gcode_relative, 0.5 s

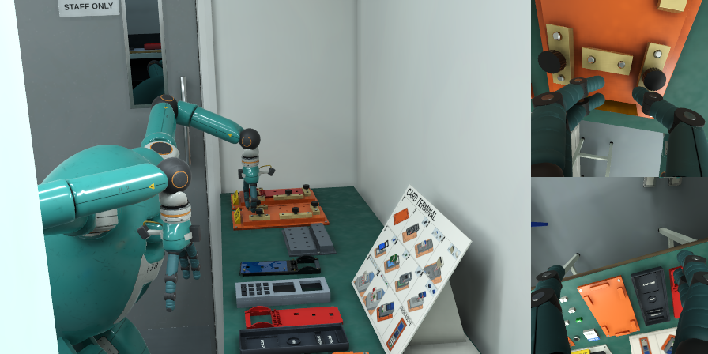R 326 -368 171, 0 1 -100, 0 100 1, 126, tips 0 -75 146, 12 74 147, -12 74 147. L 291 546 59, -1 5 -100, 34 -94 -5, 31, tips 0 23 145, 12 -25 146, -12 -25 147. Base. Camera 725 -1563 720, -17 95 -25, 98 17 -4

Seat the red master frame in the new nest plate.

T2 G91 G1 X41.7 Y-3.0 Z1.2 A0.0 B0.0 C0.0 S38.4
T2 M100 (thumb) 0.0 6.2 1.7
M100 (base) 0.4 -0.1 -0.1
